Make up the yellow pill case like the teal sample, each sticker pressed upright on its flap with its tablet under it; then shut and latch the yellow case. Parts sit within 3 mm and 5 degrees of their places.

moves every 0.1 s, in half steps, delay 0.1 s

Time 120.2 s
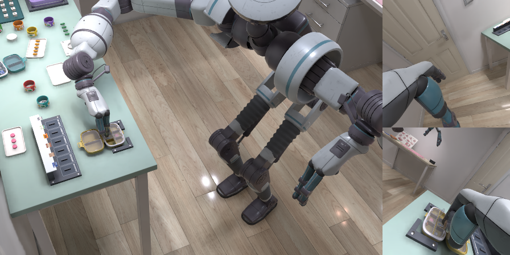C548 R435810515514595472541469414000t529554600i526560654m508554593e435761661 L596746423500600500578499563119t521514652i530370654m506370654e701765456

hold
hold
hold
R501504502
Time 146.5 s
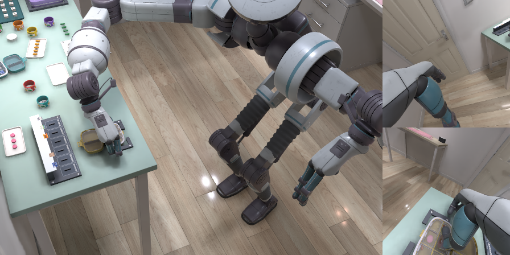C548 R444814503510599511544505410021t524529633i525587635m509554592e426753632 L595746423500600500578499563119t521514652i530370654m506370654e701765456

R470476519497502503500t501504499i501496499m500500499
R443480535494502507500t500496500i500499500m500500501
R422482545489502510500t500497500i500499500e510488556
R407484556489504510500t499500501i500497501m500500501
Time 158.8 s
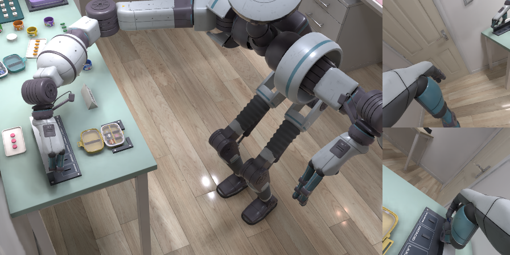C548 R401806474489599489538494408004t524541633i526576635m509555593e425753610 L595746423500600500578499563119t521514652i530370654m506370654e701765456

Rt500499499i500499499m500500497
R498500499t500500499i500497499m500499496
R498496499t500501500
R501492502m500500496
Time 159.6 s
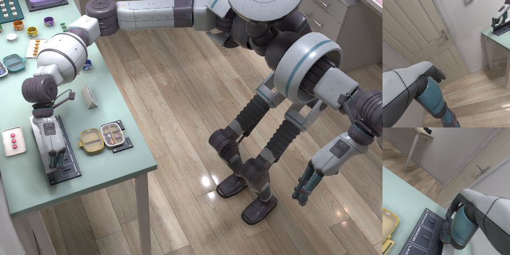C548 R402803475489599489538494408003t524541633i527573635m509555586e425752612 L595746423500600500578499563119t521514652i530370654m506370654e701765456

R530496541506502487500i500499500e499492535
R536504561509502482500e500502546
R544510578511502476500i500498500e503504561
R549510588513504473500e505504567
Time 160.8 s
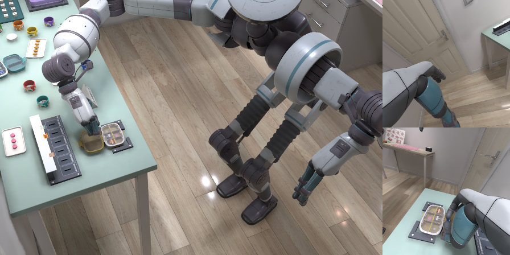C548 R431808519533594510530499405001t524542633i527573635m509555588e430754647 L595746423500600500578499563119t521514652i530370654m506370654e701765456

R525528517t500501500
R516520508i500500499m500499500
Rm500500501
Rm500500502
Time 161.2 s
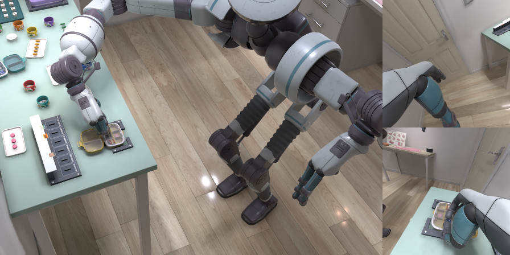C548 R436813522534593510530499405001t524542633i527573635m509554587e431756650 L595746423500600500578499563119t521514652i530370654m506370654e701765456

R500500500
Rm500500502
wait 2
R500502500501498498500i500500501m500500501
R500504500t500499500i500501501m500500502
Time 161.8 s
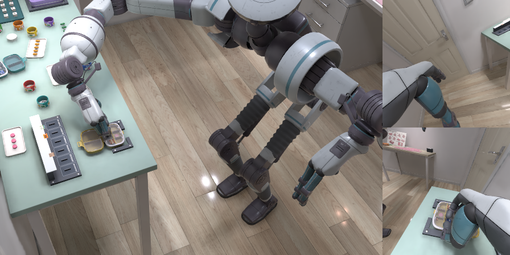C548 R436813522535593510530499405001t524542633i527573635m509554590e431756650 L595746423500600500578499563119t521514652i530370654m506370654e701765456

R501506498500498500500i500502500m500500502
Rm500500502
R500502500500498500500t500499500
hold
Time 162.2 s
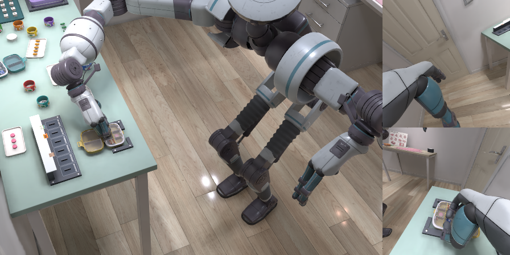C548 R436814522535593511531499405002t524542633i527575635m509554592e430756649 L595746423500600500578499563119t521514652i530370654m506370654e701765456

hold
hold
hold
hold
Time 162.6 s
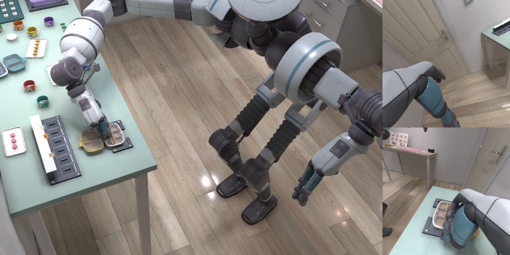C548 R436814522535593511532499405003t524541633i527575635m509554592e430756649 L595746423500600500578499563119t521514652i530370654m506370654e701765456

Rt500497500i499504500
Rt500494500i499507500
Rt500494500
hold
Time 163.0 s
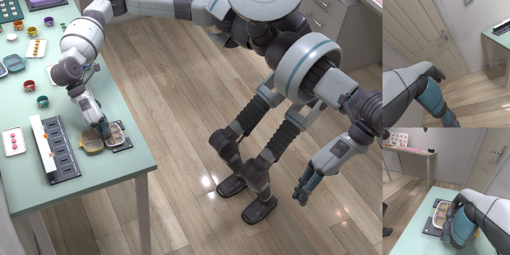C548 R436814522535593511532499405008t524538633i526579635m509554593e430756649 L595746423500600500578499563119t521514652i530370654m506370654e701765456

hold
hold
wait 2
R500490500
R500478500
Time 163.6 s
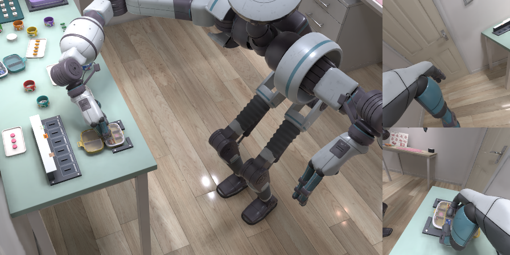C548 R436813522535593511532499405013t524535633i526582635m509554593e430756649 L595746423500600500578499563119t521514652i530370654m506370654e701765456

R491472502497500503500
R479476503496500509500
R451480504491498518500
R427480503487498526500e502486509
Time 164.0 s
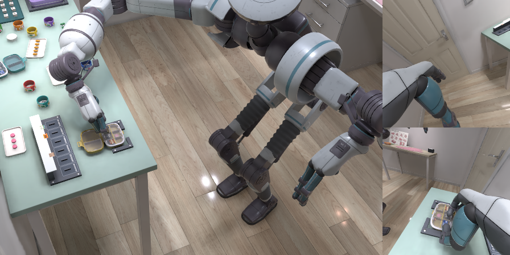C548 R431808523529595508532498405013t524535633i526582635m509554593e431754651 L595746423500600500578499563119t521514652i530370654m506370654e701765456

R410480505486498529500e503482513
R405478506485498531500e504484516
R403480505485496533500e503492511
R404480504483496535500e503494511
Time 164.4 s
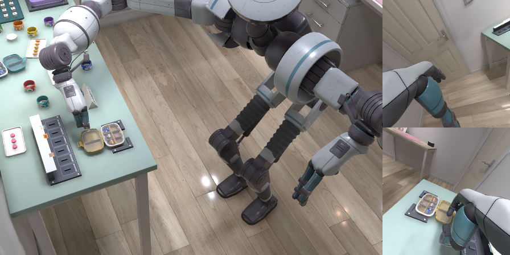C548 R411804523508600498535496406013t524535633i526582635m509554593e431752653 L595746423500600500578499563119t521514652i530370654m506370654e701765456

R407484500485498531500e502496507
R408486496487498527500e500498500
R412492489492500516500e493500480
R418498482
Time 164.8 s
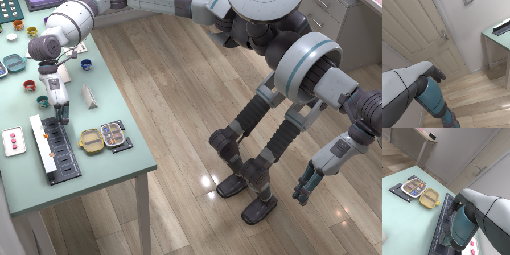C548 R392802522491599489537493408013t524535633i526582635m509554593e431751652 L595746423500600500578499563119t521514652i530370654m506370654e701765456

R439500480499500502500
R462502486
R483500493
hold
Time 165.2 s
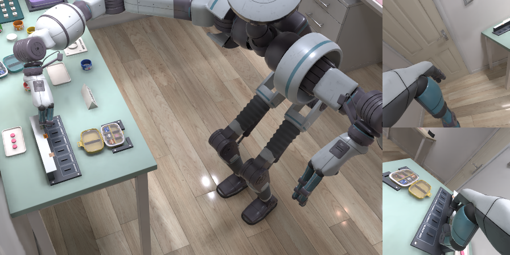C548 R382802519490599489538493408013t524535633i526582635m509554593e429752646 L595746423501600500578499563119t521514652i530370654m506370654e701765456

hold
hold
hold
R503506488t500504500i500497500
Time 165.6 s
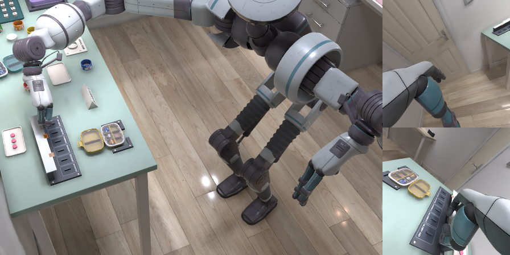C548 R382802519490599489538494408013t524535633i526582635m509554593e429752646 L595746423500600500578499563119t521514652i530370654m506370654e701765456

R506512477t500502499i500498499
R503518474t500508497i501493497m500500498
R495518480t500501500i500498500m500500501
R490514489t500501500i500497500m499500500
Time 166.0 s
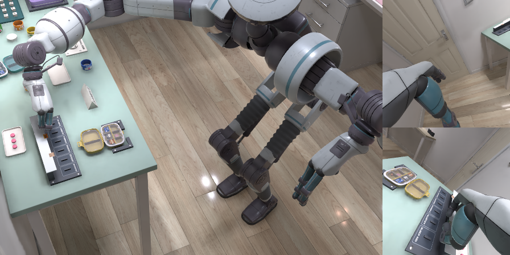C548 R383805515490599489538494408005t524541631i527577633m509554592e428754642 L595746423500600500578499563119t521514652i530370654m506370654e701765456

R491508496t501506498i501493498m500500497
R494504498t500499501i500500501m500500501
Rt500502500i500498500m501500500
Rt499496502i499505502m500500503
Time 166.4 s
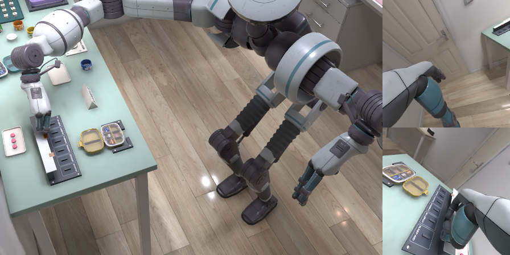C548 R381806514490599489538493408003t525541632i527574634m509554592e428754641 L595746423500600500578499563119t521514652i530370654m506370654e701765456

Ri499504502
Ri499505502
hold
Rt500503500i500499500
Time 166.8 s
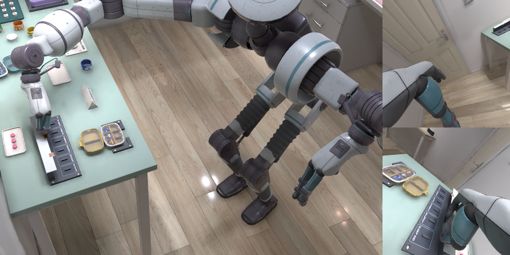C548 R381806514490599489538494408007t524539633i526579635m509554593e428754641 L595746423500600500578499563119t521514652i530370654m506370654e701765456

Rt500505500i500495500
Ri501495500
Rt500499500i500498500
Rt500500499i500499499m500500498
Rm500500496
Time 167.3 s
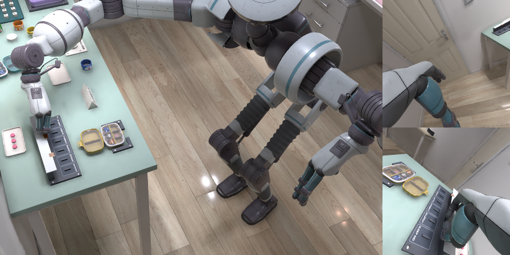C548 R381806514490599489538494408002t524542633i527575636m509554593e428754641 L595746423500600500578499563119t521514652i530370654m506370654e701765456

R500500500t500502499
R500496500t500501500m500500496
R502492501m500500496
R505488503i500499500
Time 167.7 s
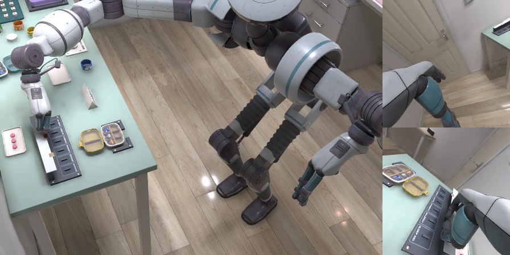C548 R381805514490599489537494408001t524543632i527574635m509554589e428754641 L595746423500600500578499563119t521514652i530370654m506370654e701765456

R511488505t500501500m500500498
R521486508t500500501m500500506e502486515
R531488506502500499500
R551494501504502491500t500501500i500499500m500500503
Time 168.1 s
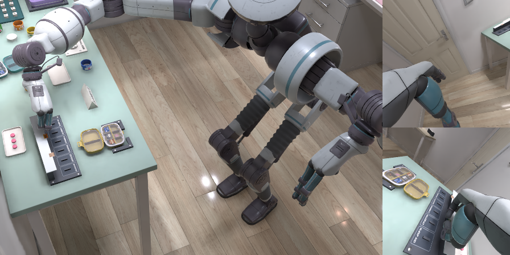C548 R384803515490599489538494408000t524544633i527574635m509554589e429752643 L595746423500600500578499563119t521514652i530370654m506370654e701765456

R574504493508502484500t500499500i500500501m500500502
R594510488510502478500t500502499i500499499m500500499
R605510484512502476500i500499499m500500498e499496496
R610510484513504474500m500500496e499498496
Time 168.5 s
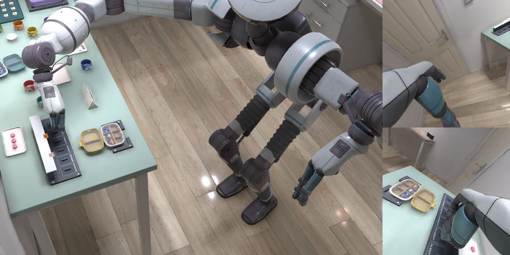C548 R401803514501600495535495407000t524544633i527573635m509554591e429752644 L595746423501600500578499563119t521514652i530370654m506370654e701765456

R610506484511504474500i500499500m500500496e497498489
R611510486512504472500m500500497e498506491
R609510486511504474500m500500498e497506487
R607512485513504474500e497506487
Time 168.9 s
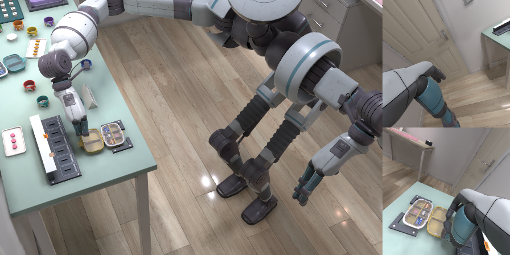C548 R424805511518598503532497405000t524544632i527573635m509554587e428752642 L595746423500600500578499563119t521514652i530370654m506370654e701765456

R601514487511504476500m500500499
R582520495507502481500
R561528504505500489500
R539530508
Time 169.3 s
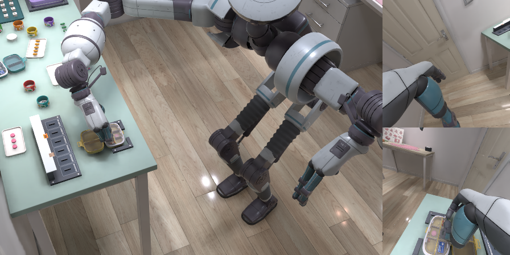C548 R444808510532594509530500404000t524545632i527573635m509554586e428755641 L595746423500600500578499563119t521514652i530370654m506370654e701765456

R525526509
R513516506
hold
hold
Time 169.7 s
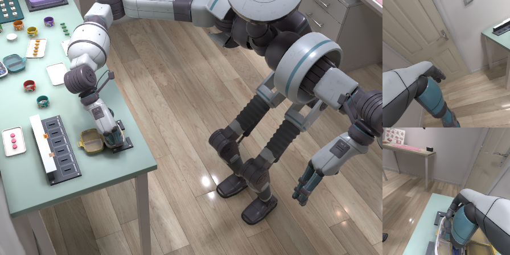C548 R448813511533594510530500405000t524545632i527573635m509554586e429756642 L595746423500600500578499563119t521514652i530370654m506370654e701765456

hold
hold
R500502500498498499500t500501500
R498504499t500499500m500500503
R498506499500498500500i500501500m500500506
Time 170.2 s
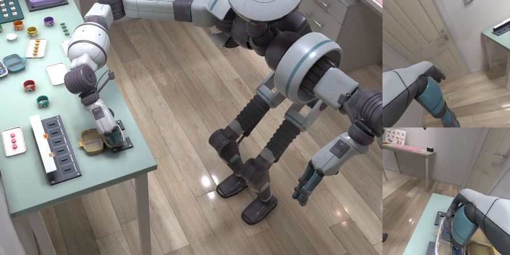C548 R448813511533594510531499405000t524545633i527573635m509554586e429756642 L595746423500600500578499563119t521514652i530370654m506370654e701765456

R498504499500498500500t500498501m500500507
R501504498i500501501
Rt500498501
Rt500499500
